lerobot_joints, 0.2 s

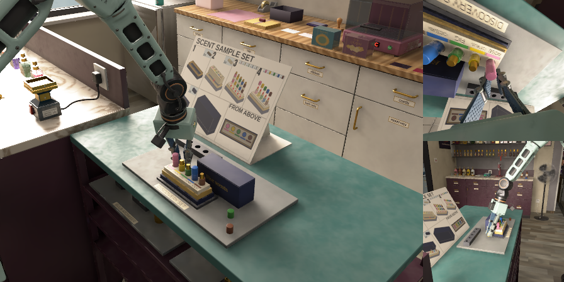R joints -1 44 9 102 17 19 -51, 595 125 41, 25 22 -94, -67 74 0, 15. Torso joints 421. Camera 90 -673 645, 52 69 -50, 80 -60 1
{"j1.pos": -0.6, "j2.pos": 43.7, "j3.pos": 8.6, "j4.pos": 102.3, "j5.pos": 16.7, "j6.pos": 18.9, "j7.pos": -51.2, "grip.pos": 11, "t1.pos": 421.3}

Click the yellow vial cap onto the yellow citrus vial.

{"j1.pos": -0.3, "j2.pos": 39.8, "j3.pos": 8.6, "j4.pos": 102.7, "j5.pos": 16.0, "j6.pos": 22.6, "j7.pos": -50.9, "grip.pos": 5, "t1.pos": 421.4}
